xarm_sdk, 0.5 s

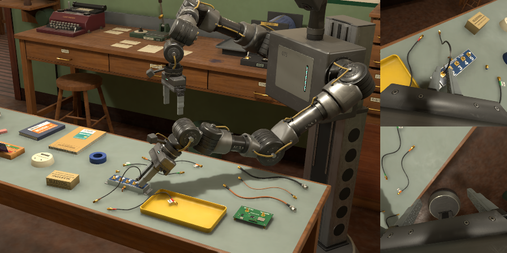R 576 -123 152, 0 0 -100, 0 -100 0, 110. L 817 163 39, 67 -14 -73, -20 -98 1, 15. Camera 1331 1506 849, -41 -82 -40, -90 45 2
right.set_servo_cartesian([576.4, -122.7, 152.1, 180.0, 0.0, 0.0])
right.set_gripper_position(850)
left.set_servo_cartesian([817.2, 162.9, 39.3, 179.2, -43.3, -10.7])
left.set_gripper_position(118)

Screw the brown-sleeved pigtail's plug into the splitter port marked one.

right.set_servo_cartesian([576.3, -123.3, 152.0, 180.0, 0.0, 0.0])
left.set_servo_cartesian([817.9, 160.9, 38.5, 179.5, -43.0, 34.5])
